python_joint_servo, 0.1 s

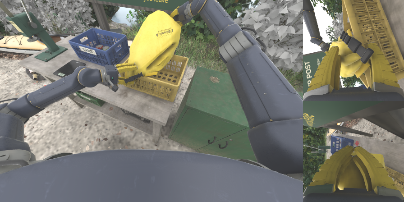R joints 86 14 -60 34 -102 66 -160, 938 -96 1193, 55 63 -55, -17 -56 -81, 0. L joints 45 57 -54 125 -111 30 -106, 550 118 1072, 45 -85 -28, -14 25 -96, 76. Camera 91 2 1473, 56 2 -83, 3 -100 0
right.servo_j([1.506, 0.237, -1.042, 0.601, -1.787, 1.144, -2.799])
right.gripper.move(0.000)
left.servo_j([0.777, 0.990, -0.951, 2.173, -1.941, 0.524, -1.847])
left.gripper.move(0.076)

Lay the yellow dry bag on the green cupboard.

right.servo_j([1.499, 0.249, -1.047, 0.639, -1.796, 1.135, -2.766])
left.servo_j([0.775, 0.992, -0.954, 2.168, -1.927, 0.522, -1.855])
left.gripper.move(0.036)
